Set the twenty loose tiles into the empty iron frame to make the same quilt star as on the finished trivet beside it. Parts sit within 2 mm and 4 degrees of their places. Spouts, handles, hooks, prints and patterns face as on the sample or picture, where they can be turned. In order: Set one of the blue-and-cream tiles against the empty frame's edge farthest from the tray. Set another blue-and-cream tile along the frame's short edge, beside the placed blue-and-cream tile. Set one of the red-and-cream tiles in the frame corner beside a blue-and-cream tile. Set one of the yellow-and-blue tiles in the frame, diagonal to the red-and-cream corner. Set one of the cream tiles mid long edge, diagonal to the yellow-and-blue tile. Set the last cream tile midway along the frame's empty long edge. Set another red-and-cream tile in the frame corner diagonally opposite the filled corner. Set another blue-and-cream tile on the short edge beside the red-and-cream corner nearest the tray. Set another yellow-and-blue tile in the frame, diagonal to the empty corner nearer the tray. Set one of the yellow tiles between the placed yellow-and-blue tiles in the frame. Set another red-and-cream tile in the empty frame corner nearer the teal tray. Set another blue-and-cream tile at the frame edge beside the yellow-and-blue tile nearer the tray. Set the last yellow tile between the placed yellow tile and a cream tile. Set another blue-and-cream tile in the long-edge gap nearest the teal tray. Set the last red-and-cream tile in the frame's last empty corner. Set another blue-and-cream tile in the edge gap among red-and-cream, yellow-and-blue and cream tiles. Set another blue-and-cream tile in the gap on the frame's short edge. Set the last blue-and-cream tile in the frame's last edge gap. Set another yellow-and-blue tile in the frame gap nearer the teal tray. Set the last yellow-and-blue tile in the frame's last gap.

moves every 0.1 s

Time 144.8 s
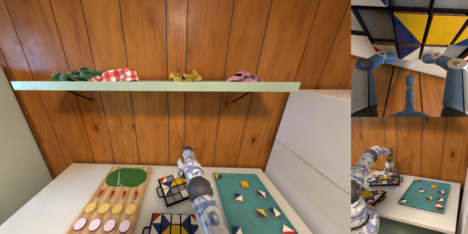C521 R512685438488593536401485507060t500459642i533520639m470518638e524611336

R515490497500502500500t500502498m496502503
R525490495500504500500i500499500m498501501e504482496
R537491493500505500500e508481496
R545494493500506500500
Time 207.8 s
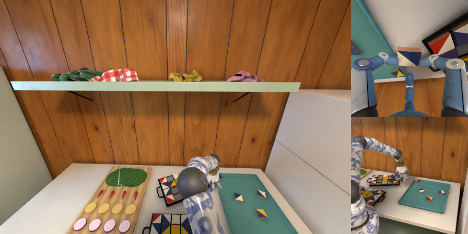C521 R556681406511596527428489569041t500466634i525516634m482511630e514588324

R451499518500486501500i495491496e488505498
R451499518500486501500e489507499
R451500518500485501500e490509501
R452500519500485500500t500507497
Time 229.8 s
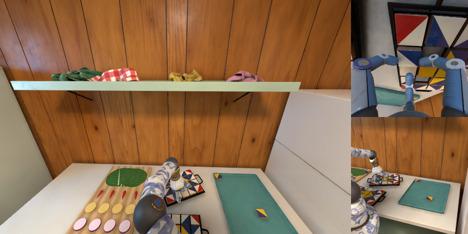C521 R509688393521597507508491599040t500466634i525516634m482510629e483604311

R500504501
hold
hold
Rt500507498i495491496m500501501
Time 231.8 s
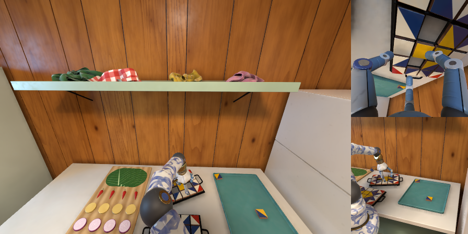C521 R520681402522596519484484597076t500454647i540523647m460523646e488599314

R528499520506483497500
R528499521506483498500
R527499521506484498500
R527499520506484499500
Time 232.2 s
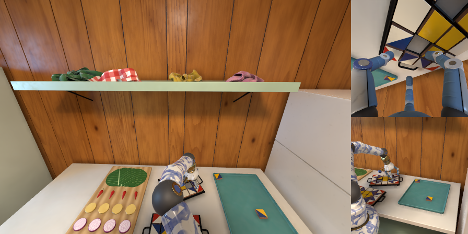C521 R531680412519593532460478589076t500454646i540523647m460523646e496596319

R527498520506484499500e526492511
R528498520506483499500e529493512
R528499520507483499500
R528499520507484500500
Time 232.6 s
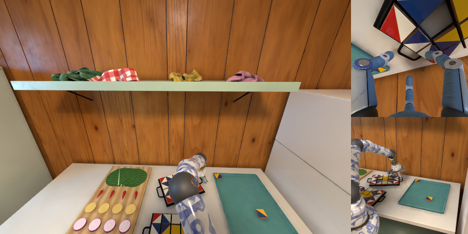C521 R543680421510590543438472574076t500454646i540523647m460523646e509592324

R528498520506483501500
R528498520506483501500
R528498520506483501500
R528499520506483501500
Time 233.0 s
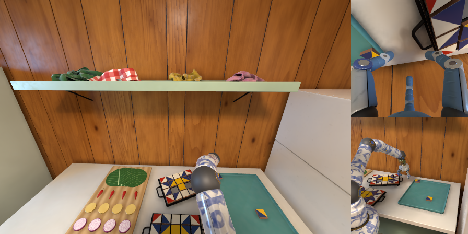C521 R555680430498586551422466553076t500454646i540523647m460523646e528592330

R527500519506484502500
R526501517506485502500
R522502515505487502500
R517504512503489502500
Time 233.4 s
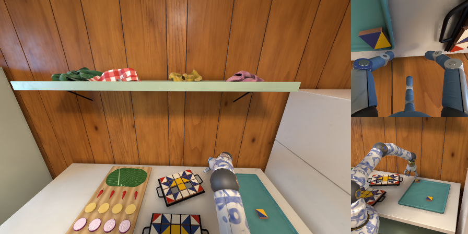C521 R566680438484582555414461532076t500454646i540523647m460523646e545600334

R511504508502493501500
R507503505502496501500
R503501503
R502501501
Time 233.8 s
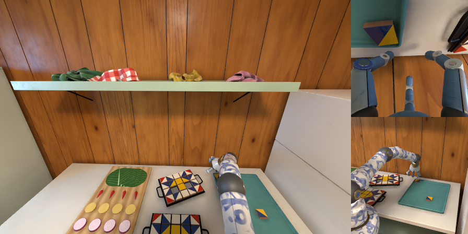C521 R569682441478580556412459525076t500454646i540523647m460523646e552605335

hold
hold
R500499500500499500500
hold
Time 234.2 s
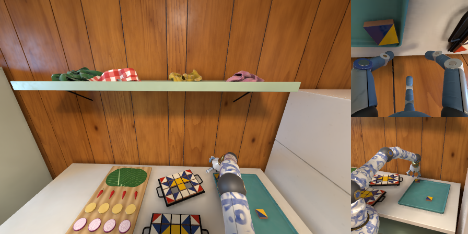C521 R569681441478580556412459524076t500454646i540523647m460523646e552606336

hold
hold
R500503499
R501506499500499500500
R501508499
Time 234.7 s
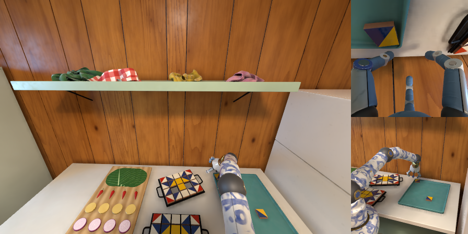C521 R569683441477580555412459523076t500454646i540523647m460523646e553606336

R500508500e498505501
R500506500e498505502
R500504499
R500502498
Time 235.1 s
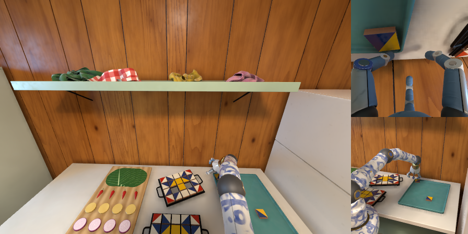C521 R570685441477580555412459523075t500455646i540523647m460523646e552608336

R500502496
R501501492t500498501
R503500488
R504500485t500497501
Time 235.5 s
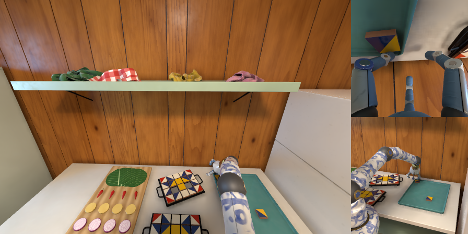C521 R570686438477580555412459523075t500456647i540523647m460523646e552604335

R503501483t500497500
R503501482
R504501481t500496500
R504501481
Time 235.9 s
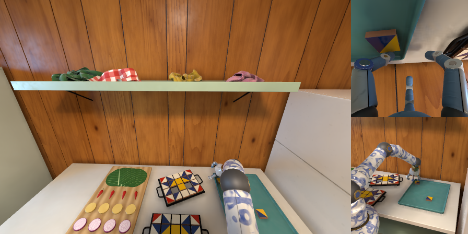C521 R572686430477580556412459523075t500456646i540523647m460523646e552596332

R504501483t500496500
R504501485t500496500
R503501486t500495500e500491496
R502501490e499494497
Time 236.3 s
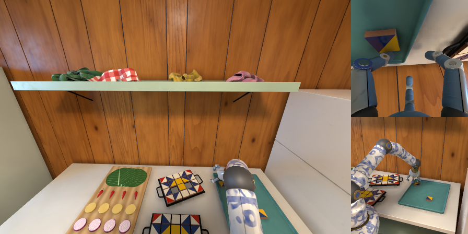C521 R573686423477580555412459523076t500455646i540523647m460523646e553591329

R502501494t500496501e500497498
Rt500496501
hold
R500501500
hold
Rt500501499i497498498m502499499
